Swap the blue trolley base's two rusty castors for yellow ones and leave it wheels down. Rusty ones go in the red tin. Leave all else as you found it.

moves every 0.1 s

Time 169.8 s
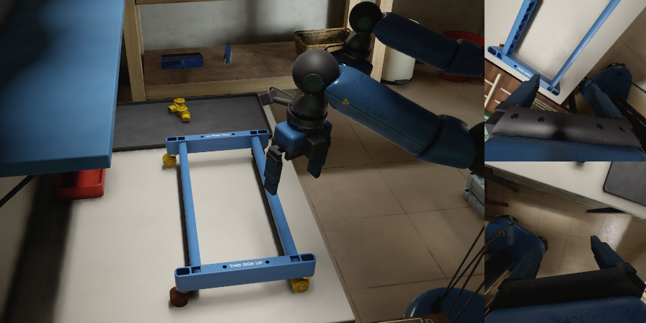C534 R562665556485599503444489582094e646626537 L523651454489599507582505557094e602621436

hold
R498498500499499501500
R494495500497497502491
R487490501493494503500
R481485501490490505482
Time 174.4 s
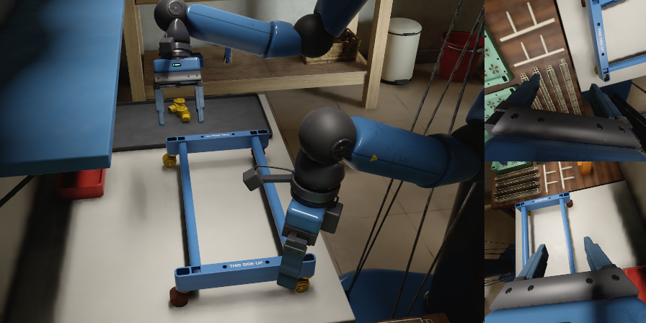C534 R468641491510577436401500485070e539613541 L520652402487599500533505594094e595621434

R501508500e500509500 L501508500e500509500
R501515500e500517500 L501516500e500517500
R500521500e500521500 L500522500e500521500
R499526500e501521500 L499526500e501521501
R500524500e501521500 L500524500e501521501
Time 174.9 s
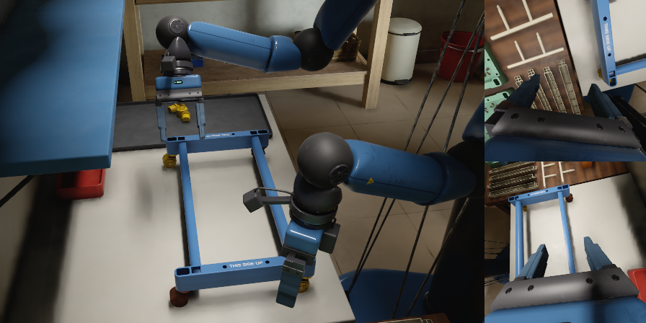C534 R468651491510577437401500485070e539621541 L520661402487599500532505594094e596630434

R500520500e500520500 L500519500e500520500
R500517500e500520500 L501518500e499520500
R500519500e500520500 L501519500e500520500
R500520500e500520500 L500520500e500520500
R500520500e500520500 L500520500e500520500
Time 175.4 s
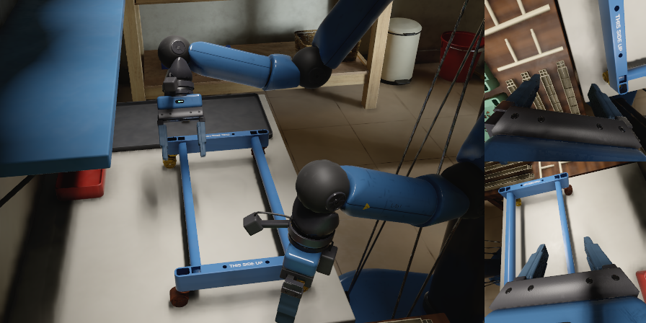C534 R468662491510577436401500485070e540633541 L520672401487599500533505594094e596641434

R500519500e500520500 L500519500e500520500
R500516500e500520500 L500516500e499520500
R501510500e499517500 L500510500e498517499
hold
hold
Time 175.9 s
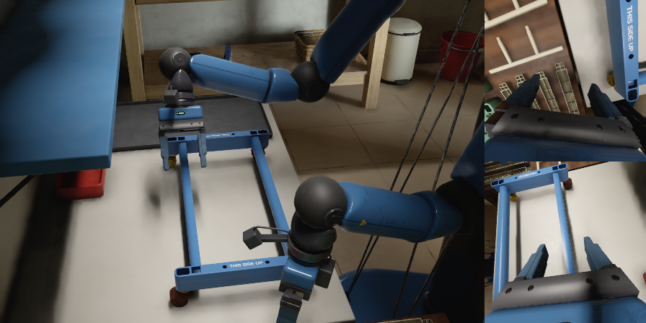C534 R468669491510577436401500485070e539642541 L520679401487599500532505594094e595650434

hold
hold
hold
R500509497500500500491
R500519493500500500482
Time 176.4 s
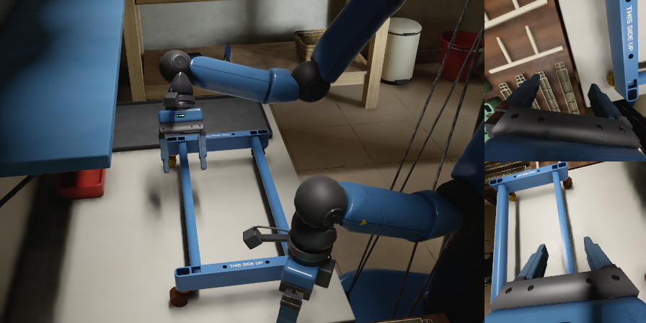C534 R468672490510577436401500485070e539641541 L520680401487599500533505594094e595649434

R501525490
R501527488
R502523489
R502516491500500500460
R501508495500500500460
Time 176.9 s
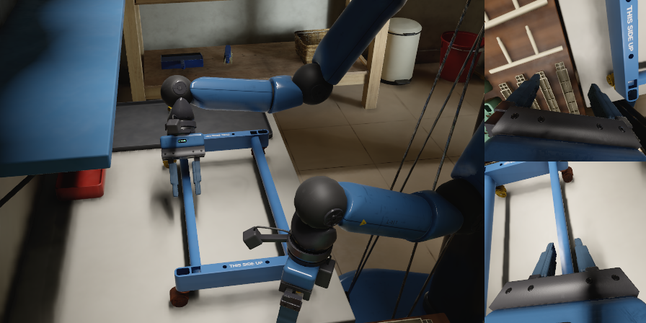C534 R469684484510576436401500484031e541642539 L520680401487599500533505594094e595649434

R500502498500500500462
hold
R500500500
hold
hold
R500492500499500500500
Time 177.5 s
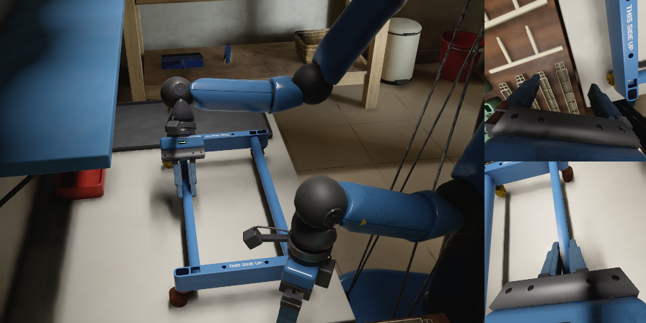C534 R469684484510577436401500484019e541642539 L520680401487599500533505594094e595649434

R501482500497500500500 L500500501
R502468500492500498500 L500499505503501502500
R503456501486500497500 L501497511506503505495
R505448502481500496500 L502493518511505509500
R507446502477500496500 L502490525515507512489
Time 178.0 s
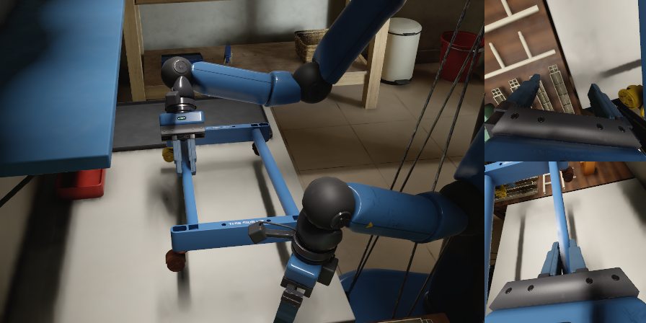C534 R470665484512562422401500485019e541642542 L520678406480598510536498593089e598651434

R510447502474500495500 L502488535520510516500
R513450503473499495500 L502484542525512519493
R514454503472499495500 L504479549529513522500
R516459502472500495500 L505476553531514524493
R517465502472500495500 L507474555533514526500
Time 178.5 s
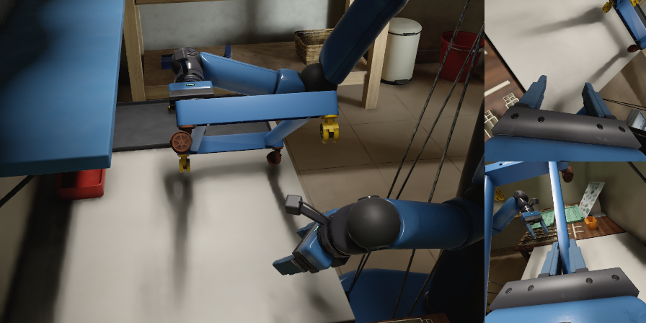C534 R476639485515513402401500485019e546646547 L521669430456569558561476575069e611655438

R517472502472500495500 L508472555534514526492
R515481502472500495500 L510471554534513526500
R513488501472500495500 L511471553535513526500
R511493501474500495500 L512470551535513525500
R508497501476500496500 L514470549534512525500
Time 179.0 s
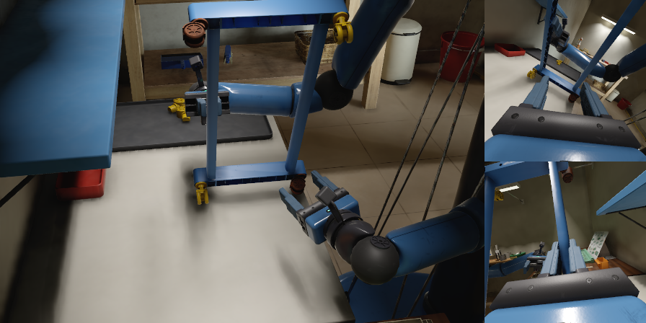C534 R484630487514460410401499485019e555650547 L527653459459496591589476539061e621657445

R505499500481500496500 L514473544532510523500
R503500500486500496500 L513476538529509520500
R502500500490500496500 L511481531523507516500
R501500500493500497500 L509485524518505513500
L507490516513504509500
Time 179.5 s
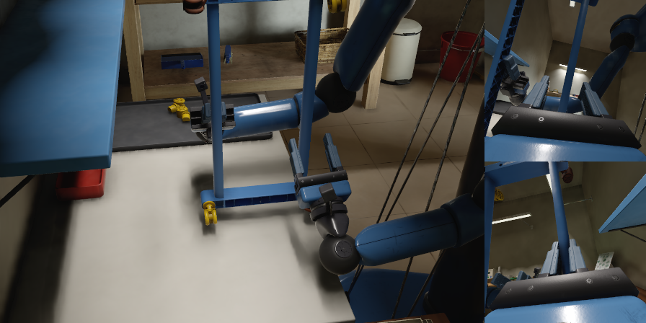C534 R486630487511437424401501485019e556650544 L533641478483443580598496518061e619656447

L504494509508503505500
L502497505
R501499500499500499500 L502498503501500501500
hold
hold
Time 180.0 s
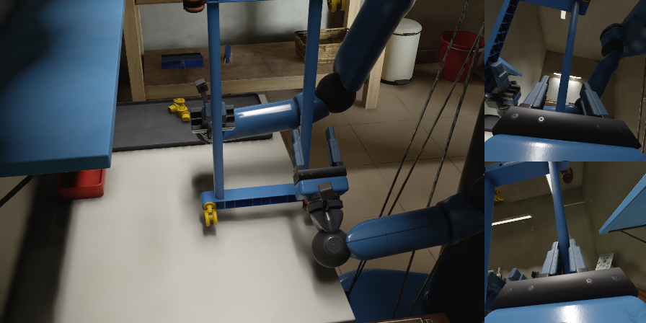C534 R486630487511436424401500485019e556650544 L534639481488436576599500516061e618656448

hold
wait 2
R500498499
hold
R501498500
hold
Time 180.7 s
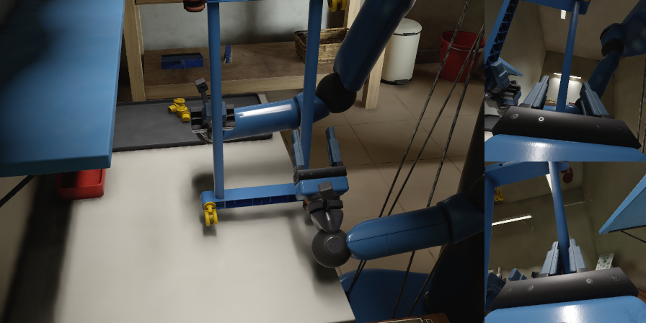C534 R486630487511436424401500485019e556651544 L534639481488436576599500516061e618656448

hold
L499494505500500500495
L498488511501500500491
L498484516
L497483519
